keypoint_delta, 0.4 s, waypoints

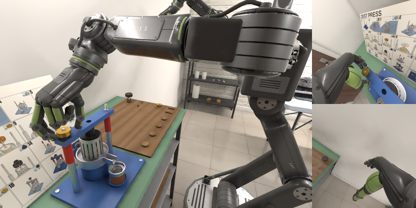R 50 2 1094, 0 100 0, -93 0 37, 96, tips 15 -12 123, 21 106 124, 4 106 125, -13 107 122, -28 104 102. L -196 208 315, 1 100 -1, 68 0 74, 40, tips 15 -19 125, 24 -74 125, 6 -74 125, -10 -40 66, -21 -39 59. Base. Camera 416, 2 41 91, 100 -4 0

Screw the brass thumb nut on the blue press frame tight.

R500500500500500499500499499 L500500499498500496505500502t500496500i500502501m500503501r500500499l500500500 B500500500
